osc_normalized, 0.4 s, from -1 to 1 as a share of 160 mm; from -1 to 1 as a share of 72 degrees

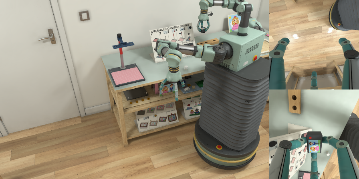R 538 -208 259, 0 -1 -100, -79 61 -1, 42, tips 0 -28 146, 25 15 146, -25 15 146. L 49 608 252, 0 0 -100, 0 -100 0, 142, tips 0 82 147, 71 -41 147, -71 -41 147. Base. Camera -872 1507 1216, 67 -44 -59, -59 -80 -7

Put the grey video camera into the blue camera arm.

[-0.164, 0.577, 0.325, -0.001, 0.004, 0.032, 0.61, 0.000, 0.000, 0.000, 0.000, 0.000, 0.000, 0.000, 0.000, 0.000, 0.000, 0.002, -0.001, 0.000, 0.000, 0.000, -1.00, 0.000, 0.000, 0.000, 0.000, 0.000, 0.000, 0.000, 0.000, 0.000, 0.000, 0.000, 0.000]
